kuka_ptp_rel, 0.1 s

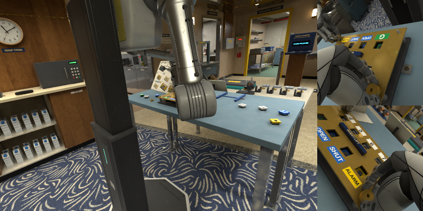R joints -16 25 -47 132 -9 -68 24, 340 -119 915, 0 1 -100, 91 42 1, 15, tips 16 34 134, 26 66 136, 6 64 135, -11 46 60. L joints 49 48 -70 97 102 -68 -85, 499 175 914, 1 0 -100, 66 75 0, 15, tips 16 -34 134, 26 -66 136, 6 -65 135, -11 -47 60. Torso joints 919. Base. Camera -352 -622 1196, 61 72 -33, 74 -66 -9

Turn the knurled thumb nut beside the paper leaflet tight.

R: PTP_REL {A1 -0.54, A2 -4.12, A3 -0.95, A4 -2.77, A5 -8.93, A6 -4.57, A7 10.82}
R: GRIP(0.5)
R: SET_thumb({thumb_x -1.7, thumb_y -8.9, thumb_z 4.7})
R: SET_index({index_x 1.0, index_y 5.5, index_z 1.9})
R: SET_middle({middle_x 0.0, middle_y 4.0, middle_z 2.1})
L: PTP_REL {A1 1.84, A2 -2.22, A3 -1.70, A4 -1.63, A5 -0.56, A6 -4.89, A7 -7.00}
L: GRIP(13.1)
L: SET_thumb({thumb_x -0.6, thumb_y 7.3, thumb_z 1.6})
L: SET_index({index_x 1.0, index_y -4.5, index_z 1.0})
L: SET_middle({middle_x 0.0, middle_y -3.5, middle_z 1.1})
